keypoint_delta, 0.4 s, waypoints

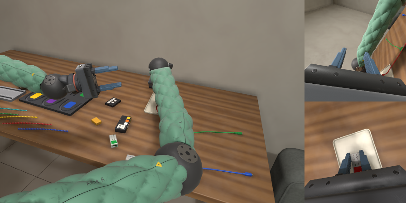R 81 521 941, 17 87 47, 95 0 -32, 24. L -106 311 672, 98 -18 9, 19 98 -2, 50. Camera 564, 3 51 86, 100 -5 0

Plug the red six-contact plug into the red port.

R504499500519502492474502508 L500500498500500500500500500
